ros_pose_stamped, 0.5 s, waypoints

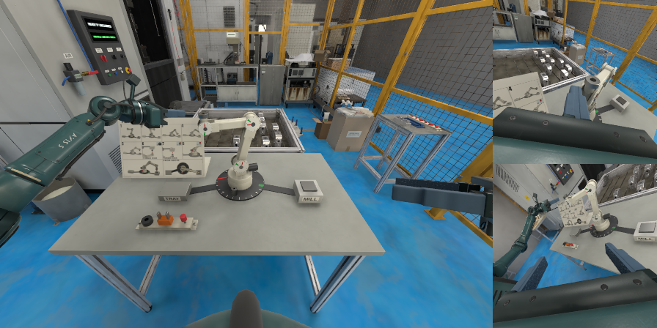R 311 -251 382, 59 73 -35, 60 -69 -41, 110. L 692 226 369, 72 -64 -27, -67 -74 -3, 0. Base. Head 0 36. Camera 117 0 570, 81 0 -59, 0 -100 0
right_pose: {position: {x: 0.3110, y: -0.2512, z: 0.3819}, orientation: {x: -0.801, y: -0.177, z: -0.449, w: 0.355}}
right_gripper: {position: 0.1100}
left_pose: {position: {x: 0.6921, y: 0.2257, z: 0.3691}, orientation: {x: 0.741, y: -0.296, z: 0.566, w: 0.207}}
left_gripper: {position: 0.0000}
base: {forward: 0.0000, left: 0.0000, turn_left: 0.000}
head: {pan: -0.002, tilt: 0.629}

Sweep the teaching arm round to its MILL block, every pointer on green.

right_pose: {position: {x: 0.3113, y: -0.2513, z: 0.3820}, orientation: {x: -0.801, y: -0.178, z: -0.448, w: 0.355}}
left_pose: {position: {x: 0.6941, y: 0.2197, z: 0.3791}, orientation: {x: 0.762, y: -0.296, z: 0.538, w: 0.207}}
left_gripper: {position: 0.0002}
base: {forward: 0.0001, left: -0.0001, turn_left: 0.000}
head: {pan: 0.009, tilt: 0.622}
